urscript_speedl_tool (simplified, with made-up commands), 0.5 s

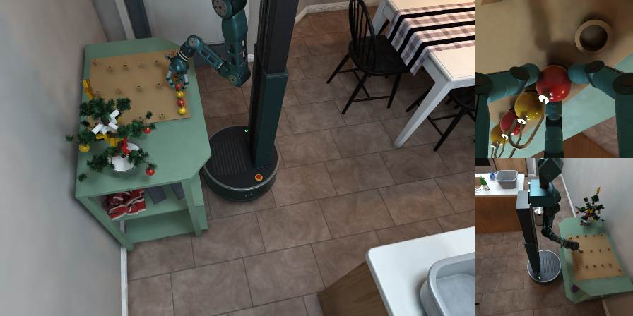R -279 1188 1189, -14 96 -22, 94 20 28, 34, tips 0 -25 152, 22 13 152, -22 13 152. Base. Camera 2048, 2 85 53, 100 -2 0

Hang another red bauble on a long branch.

speedl(in_tool([-0.003, -0.003, -0.001, -0.39, 0.37, -0.42]), a=5)
rq_move(222)
set_thumb([0.000, 0.000, 0.000])
set_index([0.000, 0.000, 0.000])
set_middle([0.000, 0.000, 0.000])
set_base([0.000, 0.000, 0.000])
